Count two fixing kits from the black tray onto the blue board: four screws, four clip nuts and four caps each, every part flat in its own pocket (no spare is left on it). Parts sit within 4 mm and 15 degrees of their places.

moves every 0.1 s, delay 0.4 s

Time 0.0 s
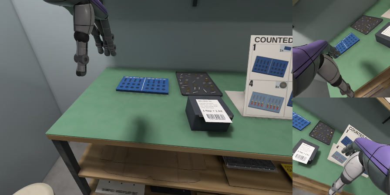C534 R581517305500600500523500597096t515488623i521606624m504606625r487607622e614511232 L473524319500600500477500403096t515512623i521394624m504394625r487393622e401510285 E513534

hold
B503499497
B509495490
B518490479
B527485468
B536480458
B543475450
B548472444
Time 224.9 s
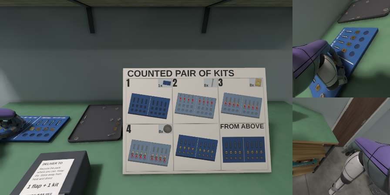C526 R604534191512598512569483570096t515488623i521606624m504606625r487607622e555533113 L373591349502600503449504414004t518467606i519442608m507455564r490458557e380538259 E545527

Lm500500505r500501505
Lm500500503
L500499500
L500495500r500500501
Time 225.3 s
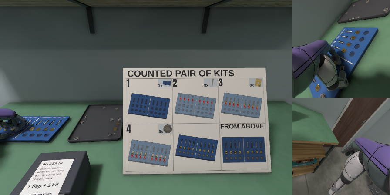C526 R604534191512598512569483570096t515488623i521606624m504606625r487607622e555533113 L373591349502600503449504414013t518473606i518434608m507457571r490459562e380538259 E545527

L501491500
L507487502m500500501
L516483506
L533482512499499500500
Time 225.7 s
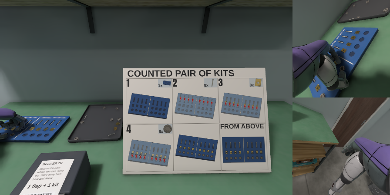C526 R604534191512598512569483570096t515488623i521606624m504606625r487607622e555533113 L373590349502600503449504414013t518473606i518434608m507457573r490460565e380538259 E545527

L548484516
L557487519500499500500
L558491519500498500500
L559495520
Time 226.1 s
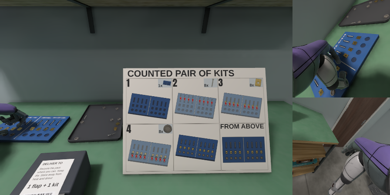C526 R604534191512598512569483570096t515488623i521606624m504606625r487607622e555533113 L380583352502600503450503414013t518473606i518434608m507457574r490459566e380533260 E545527

L558497520501498500500
L560498520
L559500519500499499500
L560502520500499499500
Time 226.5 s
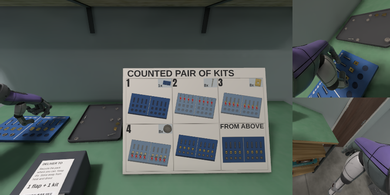C526 R604534191512598512569483570096t515488623i521606624m504606625r487607622e555533113 L404579360501600502451502413013t518473606i518434608m507457574r490459566e382525266 E545527

L557504520500498500500
L559508519e517507541
L556511518501498499500e517515539
L543513515
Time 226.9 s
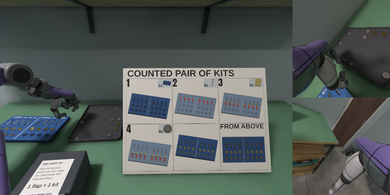C526 R604534191512598512569483570096t515488623i521606624m504606625r487607622e555533113 L430579368501600502453502412013t518473606i518434608m507457574r490459566e387519280 E545527

L527514509
L512509504
hold
hold
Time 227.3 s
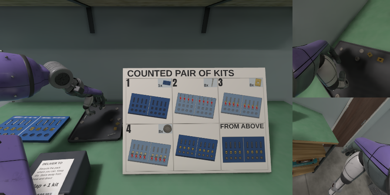C526 R604534191512598512569483570096t515488623i521606624m504606625r487607622e555533113 L451583375501600502455503411013t518473606i518434608m507457574r490459566e394524296 E545527

hold
L500500500
hold
L503505498
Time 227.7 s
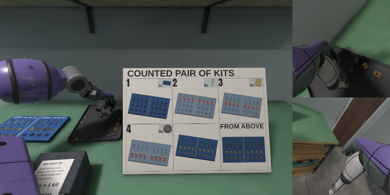C526 R604534191512598512569483570096t515488623i521606624m504606625r487607622e555533113 L456586377502600503455503411013t518473606i518434608m507457574r490459566e395525299 E545527

L509515495
L511521495
L507518497
L501512499
hold
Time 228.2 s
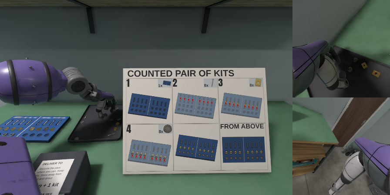C526 R604534191512598512569483570096t515488623i521606624m504606625r487607622e555533113 L457589376502600503455503411013t518473606i518434608m507457574r490459566e396526300 E545527

hold
hold
Lt499495501i500505500
Lt500495501
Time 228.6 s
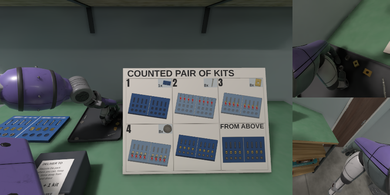C526 R604534191512598512569483570096t515488623i521606624m504606625r487607622e555533113 L459594375502600503455504411013t518473606i518433608m507457574r490459566e396526301 E545527

Li501505500
Lt500497500i501505500
Li501505500
Lt500497500i500505500
Lt500496500i500505500
Lt500500499i500501499
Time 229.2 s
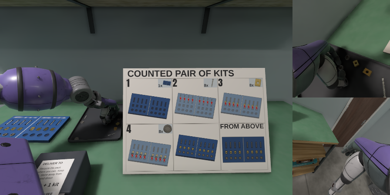C526 R604534191512598512569483570096t515488623i521606624m504606625r487607622e555533113 L459594375502600503455503411007t518470607i518439608m507457574r490459566e396526301 E545527

L500502500t501498498i501503498m500500498r500500498
Lt501497498m500500497r500500497
L500499500t500496499m500500497
L500495500i500504498m500500497r500500497
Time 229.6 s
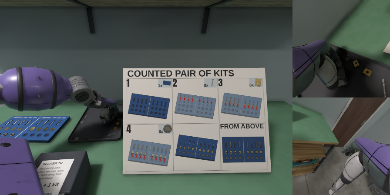C526 R604534191512598512569483570096t515488623i521606624m504606625r487607622e555533113 L459594375502600503455504411003t517468607i518443608m507457574r490459566e396526301 E545527

L500489501m500500497r500500497
L500483500500499500500
L501485500m500500497r500500497
L500493500
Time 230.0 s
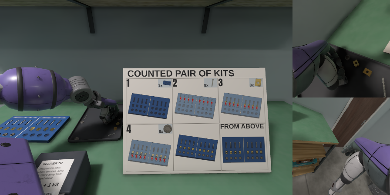C526 R604534191512598512569483570096t515488623i521606624m504606625r487607622e555533113 L459592375501600503455503411002t518467606i518442608m507457570r490459562e396526301 E545527

L500498500m500500497r500499498
hold
L500500500
L496497499m500499499r500499499
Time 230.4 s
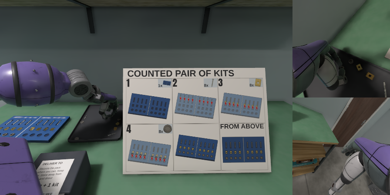C526 R604534191512598512569483570096t515488623i521606624m504606625r487607622e555533113 L459588375502600503456504410002t518467606i518442608m507456567r490459559e396525300 E545527

L488490496
L474484491500501500500
L456484484500502500500e483484465
L444487480500502500500e480486456
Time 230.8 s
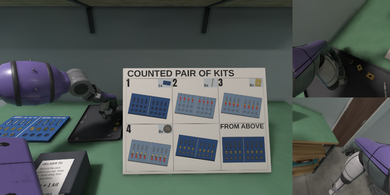C526 R604534191512598512569483570096t515488623i521606624m504606625r487607622e555533113 L458587375501600503456503410003t518467606i518442608m507456565r490458557e395525299 E545527

L438491478500502500500e482491454
L438495478499502500500e484499456
L439497478499502500500e486508459
L438499478e488514462
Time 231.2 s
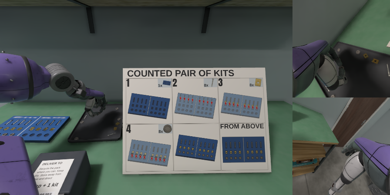C526 R604534191512598512569483570096t515488623i521606624m504606625r487607622e555533113 L442581369501600503454504411003t518467606i518442608m507456565r490458557e389519285 E545527

L437502478500502501500
L439505478
L439508478499502500500
L449511482499502500500
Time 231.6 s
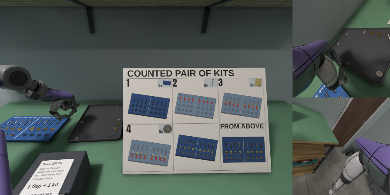C526 R604534191512598512569483570096t515488623i521606624m504606625r487607622e555533113 L412579358502600503452504412003t518467607i518442608m507456565r490458557e383521267 E545527

L463514487
L480513493500501501500
hold
L499501500
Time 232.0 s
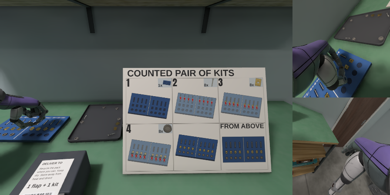C526 R604534191512598512569483570096t515488623i521606624m504606625r487607622e555533113 L388583350502600503450504414003t518467607i518442608m507456565r490458557e380530257 E545527

hold
hold
L500507500
L500513500
